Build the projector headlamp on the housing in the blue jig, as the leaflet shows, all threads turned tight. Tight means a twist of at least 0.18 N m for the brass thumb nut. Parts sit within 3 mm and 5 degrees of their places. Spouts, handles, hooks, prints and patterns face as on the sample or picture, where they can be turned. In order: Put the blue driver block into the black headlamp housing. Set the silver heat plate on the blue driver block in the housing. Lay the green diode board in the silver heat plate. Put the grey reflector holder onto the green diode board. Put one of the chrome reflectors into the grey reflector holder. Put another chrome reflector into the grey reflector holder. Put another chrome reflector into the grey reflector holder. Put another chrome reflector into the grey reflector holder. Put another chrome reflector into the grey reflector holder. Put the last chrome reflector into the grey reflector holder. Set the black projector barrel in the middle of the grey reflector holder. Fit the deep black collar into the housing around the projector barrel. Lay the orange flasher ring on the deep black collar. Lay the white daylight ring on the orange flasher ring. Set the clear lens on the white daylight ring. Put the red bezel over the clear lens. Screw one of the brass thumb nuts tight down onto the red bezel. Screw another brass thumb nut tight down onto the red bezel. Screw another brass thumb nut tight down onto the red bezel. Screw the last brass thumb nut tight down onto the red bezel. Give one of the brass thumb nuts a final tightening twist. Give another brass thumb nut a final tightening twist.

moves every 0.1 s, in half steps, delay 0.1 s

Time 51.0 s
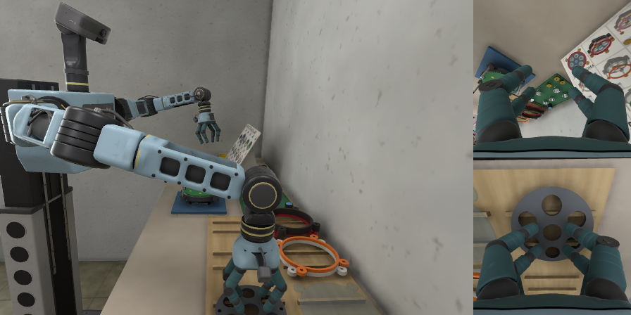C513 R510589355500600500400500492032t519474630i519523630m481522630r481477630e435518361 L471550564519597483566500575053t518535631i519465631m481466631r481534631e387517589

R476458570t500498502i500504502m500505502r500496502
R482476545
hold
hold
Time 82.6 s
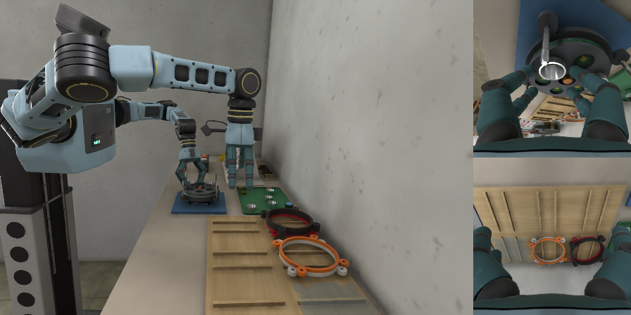C513 R502545403500600500493500600112t519415619i519584620m481584620r481416620e432490369 L461580495517593467589500545046t518531631i519469631m481470631r481530631e415518580

L497416500e496470501
L497416500e497470500
L499430499e499474501
L499454499
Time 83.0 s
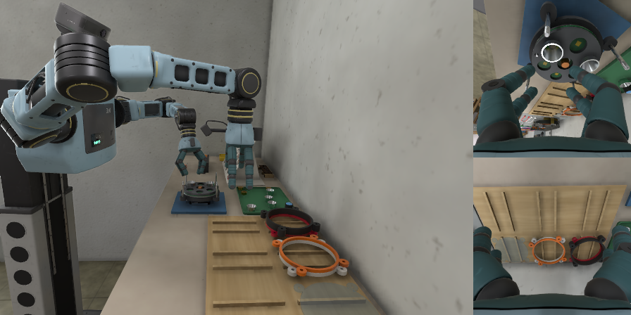C513 R501545403500600500493500600112t519415619i519584620m481584620r481416620e432490369 L461567495517593467589500545046t518531631i519469631m481469631r481530631e414514580

hold
hold
hold
hold
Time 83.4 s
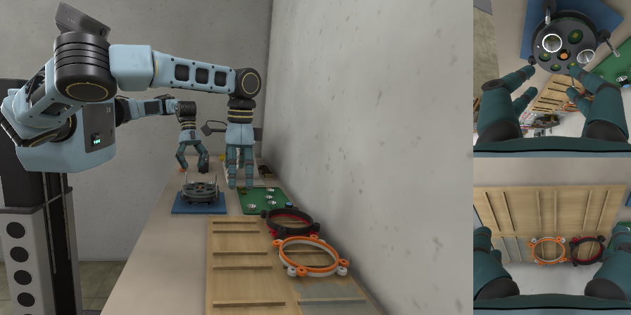C513 R502545403500600500493500600112t519415619i519584620m481584620r481416620e432490369 L461563495517593467589500545046t518531631i519469631m481469631r481530631e414513580

B500500499
B500500493
B499499480
B498499466
B498499453
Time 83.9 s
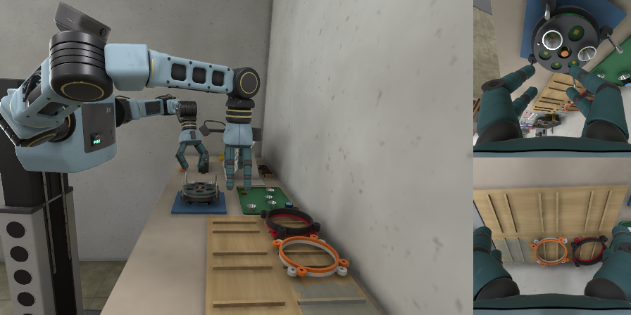C513 R499545398500600500496500600112t519415619i519584620m481584620r481416620e427490365 L462563491515593466591500542046t518531631i519469631m481469631r481530631e420513577

B498499442
B497498433
B497498428
B497498426
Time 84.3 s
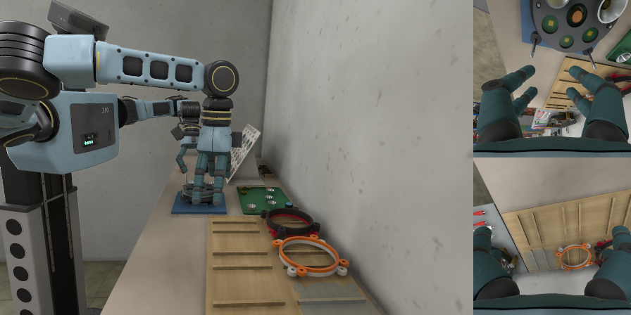C513 R487545377500600500512500599112t519415619i519584620m481584620r481416620e412490356 L464563475510593464596500527046t518531631i519469631m481469631r481530631e435513567

B497498427
B497498431
B497498437
B497499446
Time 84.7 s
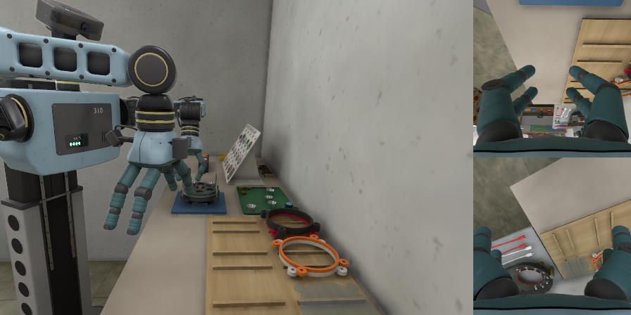C513 R461545349500600500535500594112t519415619i519584620m481584620r481416620e381490346 L463563449501593463600500504046t518531631i519469631m481469631r481530631e458513543

B498499457
B499499470
B500500485
hold
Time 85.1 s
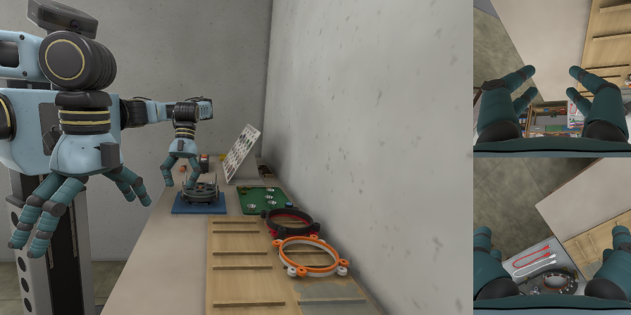C513 R446545337501600500546500589112t519415619i519584620m481584620r481416620e369490345 L460563437497593463600500492046t518531631i519469631m481469631r481530631e465513534

hold
hold
R496498501
hold
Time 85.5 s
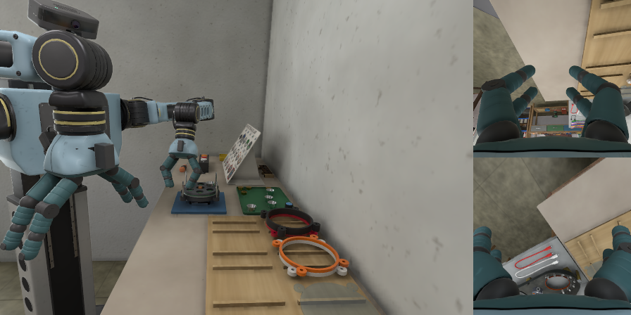C513 R447545338500600500546500589112t519415619i519584620m481584620r481416620e370490345 L460563437497593463600500492046t518531631i519469631m481469631r481530631e465513534

hold
hold
L501500504
L515504513
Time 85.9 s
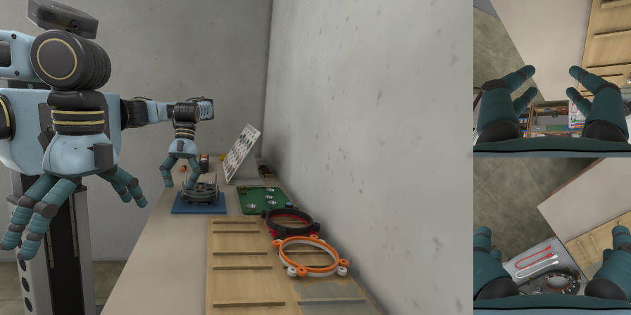C513 R446545338500600500546500589112t519415619i519584620m481584620r481416620e370490345 L460563437497593463600500492046t518531631i519469631m481469631r481530631e465513534

L536510523500498500500
L566520542500496500500
L591528557500496500500
L612534570500494500500
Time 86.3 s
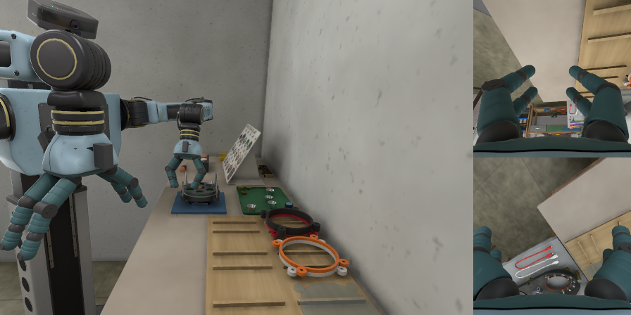C513 R446545338500600500546500589112t519415619i519584620m481584620r481416620e370490345 L465565440497593463600500492046t518531631i519469631m481469631r481530631e463514537

L625536577500494500500
L630538580501494499500
L632538581500492497500
L633538583500492497500
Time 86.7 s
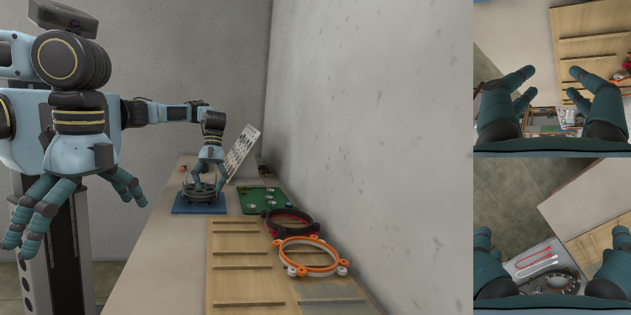C513 R447545338500600500546500589112t519415619i519584620m481584620r481416620e370490345 L484570451497593463600501495046t518531631i519469631m481469631r481530631e459517544

L633538583500492497500
L633538583
L632538581501494499500e517504478
L632538581501492499500e527500468
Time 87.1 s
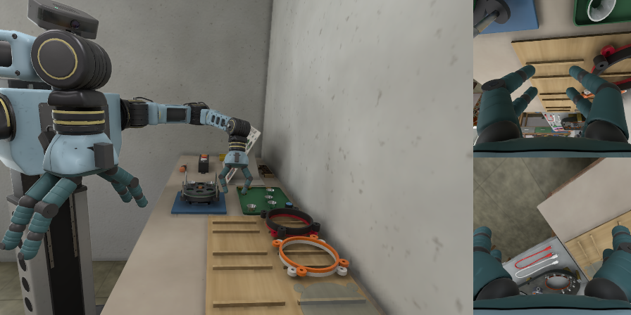C513 R447545338500600500546500589112t519415619i519584620m481584620r481416620e370489345 L508577466499593462600501499046t518531631i519469631m481469631r481530631e459519544

L632538578e530504454
L628536577501492496500
L619532571
L598526558501494496500
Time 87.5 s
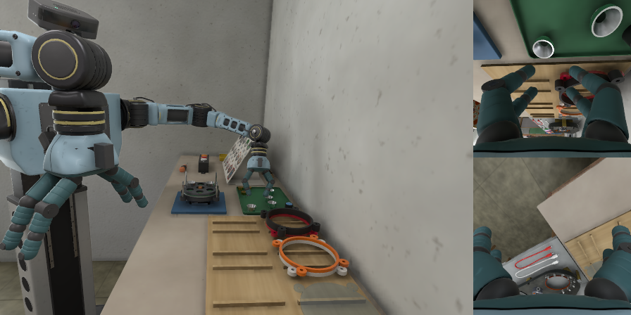C513 R447545338500600500546500589112t519415619i519584620m481584620r481416620e369490345 L526583477499593462600501502046t518531631i519469631m481469631r481530631e462520539

L573520544
L545510526500496497500
L521504513
hold
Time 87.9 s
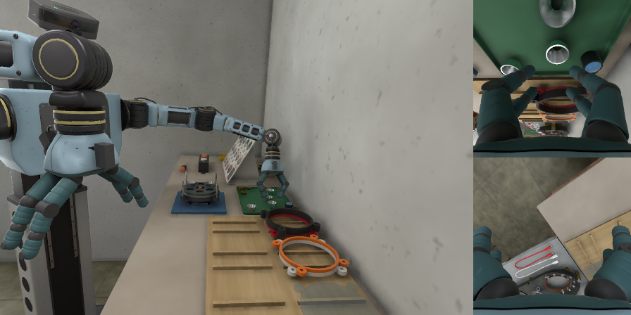C513 R447545338500600500546500589112t519415619i519584620m481584620r481416620e369490345 L540587486501593462600501504046t518531631i519469631m481469631r481530631e467522530

hold
hold
hold
hold
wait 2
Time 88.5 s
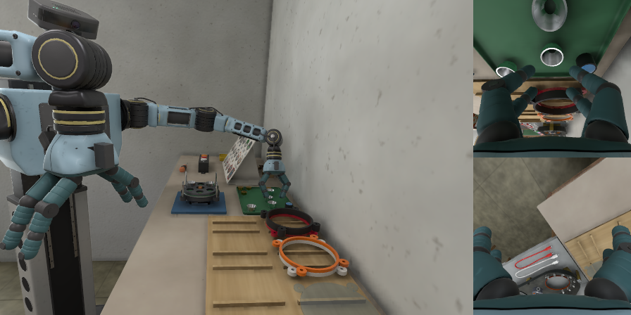C513 R447545338500600500546500589112t519415619i519584620m481584620r481416620e369490345 L541587486502593462600500505046t518531631i519469631m481469631r481530631e467522529

L497496497
hold
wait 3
L497516500
L497532500
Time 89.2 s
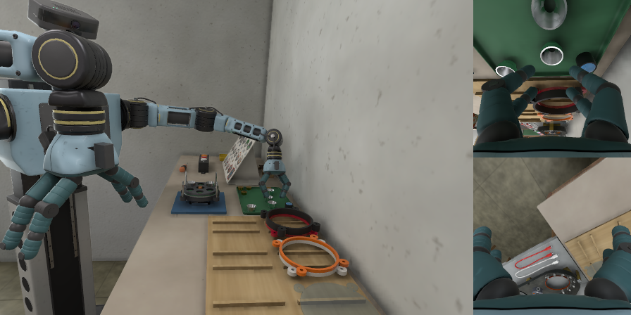C513 R447545338500600500546500589112t519415619i519584620m481584620r481416620e369490345 L541587486502593462600500505046t518531631i519469631m481469631r481530631e467523529

L497542500
L497542500t500494500i500506500m500506500r500495500
L497528500t500499500i500502500m500502500r500498500
Lt500495499i500508498m500508498r500493499
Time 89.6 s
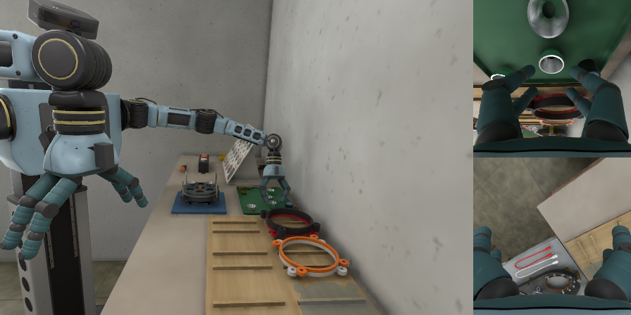C513 R447545338500600500546500589112t519415619i519584620m481584620r481416620e369490345 L541593486502593462600500505044t518530631i519470631m481470631r481530631e468525528

Lt500495500i500505500m500505500r500496500
Li500505500r500496500
Lt500496501i500504501m500504501r500497501
Lt500502500i500499500m500504500r500496500
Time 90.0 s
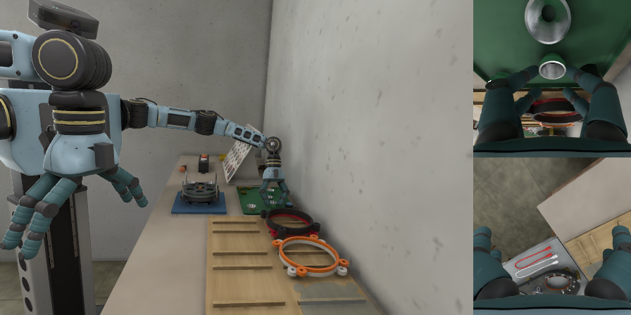C513 R447545338500600500546500589112t519415619i519584620m481584620r481416620e369490345 L541595486502593462600500505033t518525631i519475631m481476631r481524630e468525527

hold
Lt500496499i500506499m500504499r500497499
Lt500491498i500511497m500508497r500493498
L496496499t500493499i500508498m500505498r500496499
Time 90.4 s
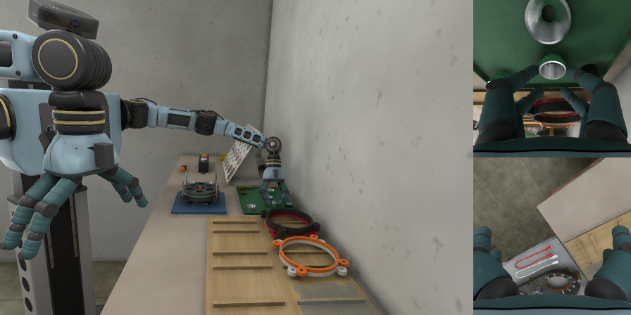C513 R447545338500600500546500589112t519415619i519584620m481584620r481416620e369490345 L541595486502593462600500505034t518526631i519475631m481480631r481521630e468525527

L496482499i500508498r500497499
L494462500
L486436503500506500500r500499500
L472416505500516500500t500494499i500509498m500501500
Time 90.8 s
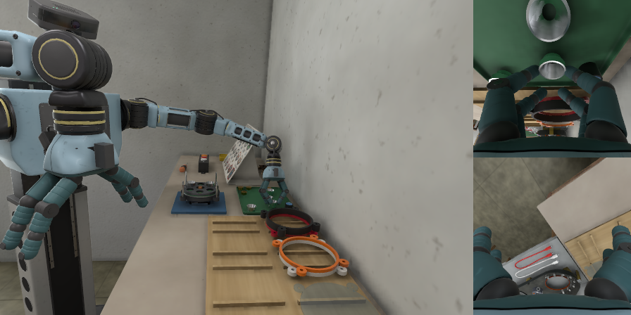C513 R447545338500600500546500589112t519415619i519584620m481584620r481416620e369490345 L541593486502593463600500505031t518523631i519476631m481485629r481517629e468525528

L440408516500534500500
L408410523500552500500i500510498m500502500r500498500
L384416529500566500500t500493498i500511497m500502499r500497499
L369420532501576501500
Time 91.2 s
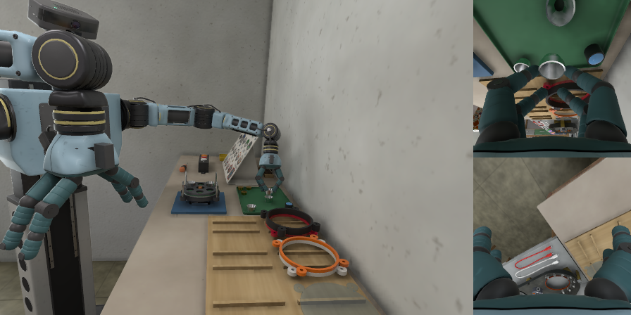C513 R447545338500600500546500589112t519415619i519584620m481584620r481416620e369490345 L534580487497593463600499491031t518523631i519476631m481486629r481516629e464520536

L365426533501580501500
L362430533500582503500m500501500
L357442533500584503500
L352456535500586503500
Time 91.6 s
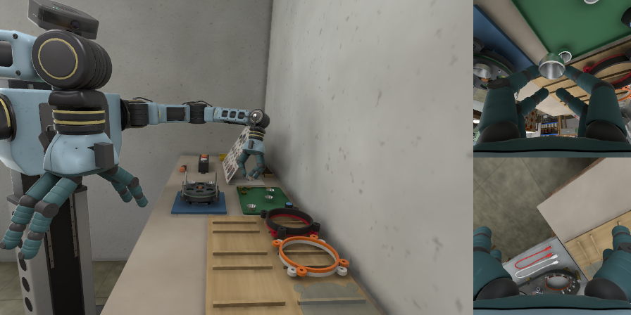C513 R447545338500600500546500589112t519415619i519584620m481584620r481416620e370490345 L511567493481593468585499447030t518523631i519476631m481488628r481514628e453517550

L348472536500588503500
L347484537501590504500
L345494536501590504500
L350502535501588504500
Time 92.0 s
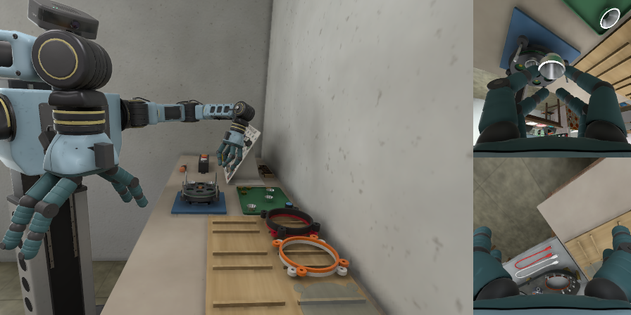C513 R447545338500600500546500589112t519415619i519584620m481584620r481416620e370490345 L490563498471593479557499418030t518523631i519476631m481488628r481513628e446518557

Re503502500 L369526529500576503500e447512532
L395550524500562503500
L430564515500540503500
L463564508
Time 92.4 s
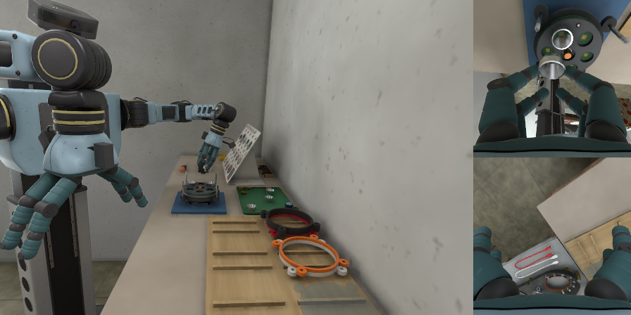C513 R446545338500600500546500589112t519415619i519584620m481584620r481416620e370490345 L467567503464593495514500401030t518523631i519476631m481488628r481513628e435520563

L483544503
L493524501
hold
hold
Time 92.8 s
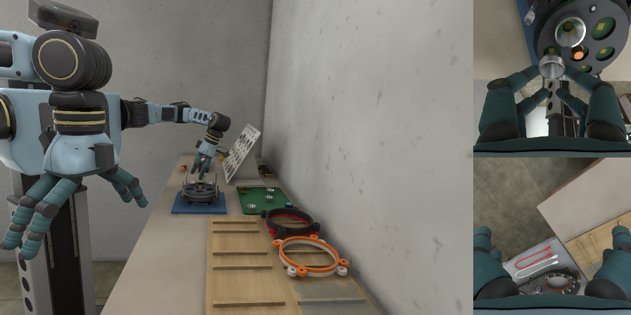C513 R447545338500600500546500589112t519415619i519584620m481584620r481416620e370490345 L465574504463593497508500400030t518523631i519476631m481488628r481513628e435520563

hold
hold
L497506500
L494512500
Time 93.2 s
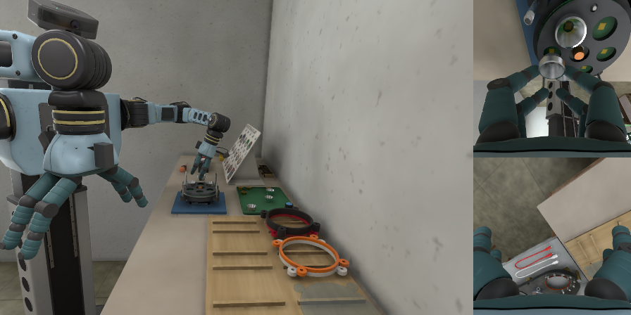C513 R447545338500600500546500589112t519415619i519584620m481584620r481416620e370490345 L464574504463593497508500400030t518523631i519476631m481488628r481513628e434520564

L494522500
L494526500
L497528500
L497524500t500495499i500508498
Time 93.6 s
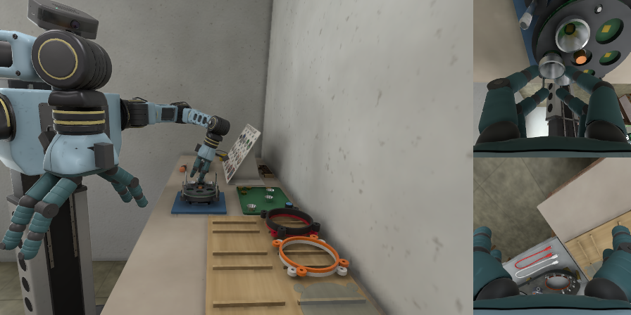C513 R447545338500600500546500589112t519415619i519584620m481584620r481416620e370490345 L464578504463593497508500400030t518523631i519476631m481488628r481513628e434520564

L499516499t500498500i500503500
L497508500t500501500i500499500m500499500r500501500
Lt500503500i500497500m500497500r500503500
Lt500505499i500495499m500494500r500506500
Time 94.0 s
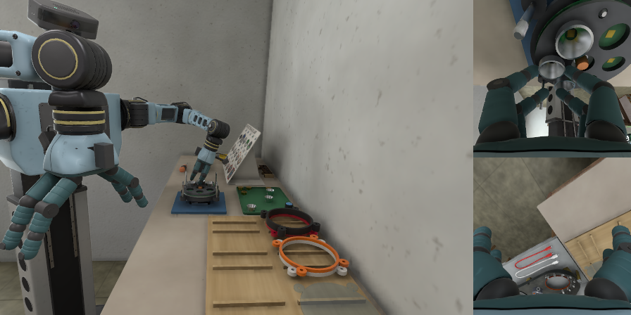C513 R447545338500600500546500589112t519415619i519584620m481584620r481416620e370490345 L464581504463593497508500400033t518524631i519475631m481487628r481514628e435520563

Lt500507500i500494500m500486502r500513502
Lm500486502r500513502
Lm500488502r500511502
Lr500507501
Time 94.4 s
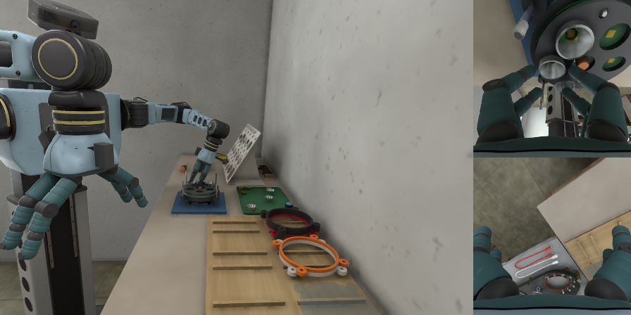C513 R447545338500600500546500589112t519415619i519584620m481584620r481416620e370490345 L464581504463593497508500400044t518530631i519470631m481474630r481527630e435520563

Lm500496501
hold
hold
L497480500m500499500
L500456500500502500500
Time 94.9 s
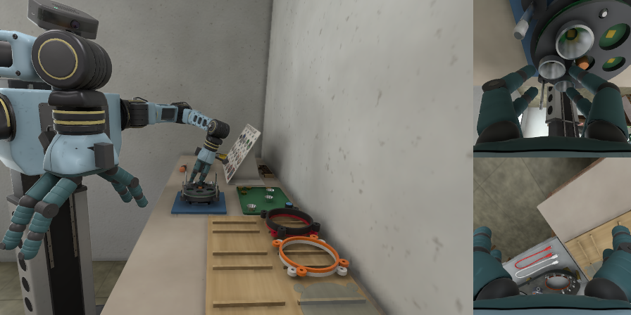C513 R447545338500600500546500589112t519415619i519584620m481584620r481416620e370490345 L464580504463593497508500400045t518531631i519470631m481470631r481530631e435520563

L511426500500508500500
L528408500500518500500
L568422501500538500500
L605446502501560501500
